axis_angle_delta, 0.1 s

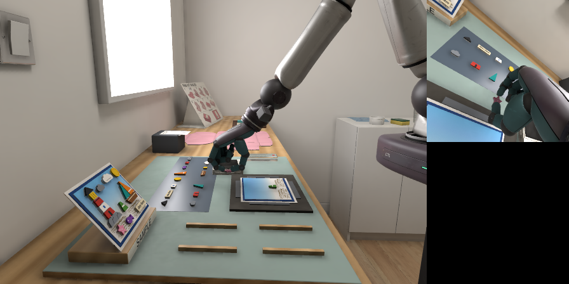R 542 -134 874, 3 -1 -100, 95 -31 3, 5, tips 18 32 107, 18 60 109, 6 44 68, -10 41 61, -21 40 55. Base. Camera 703 597 1123, -16 -96 -22, -99 17 -2

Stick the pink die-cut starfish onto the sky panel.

position: -5.3 5.1 0.1; rotation: 0.54 0.80 -0.25 0.2; gripper: 0.2; thumb: 0.0 0.2 -0.1; index: 0.1 -0.3 -0.2; middle: 0.0 0.0 0.0; ring: 0.0 0.0 0.0; little: 0.0 -0.1 0.0
base: 0.0 0.0 0.0
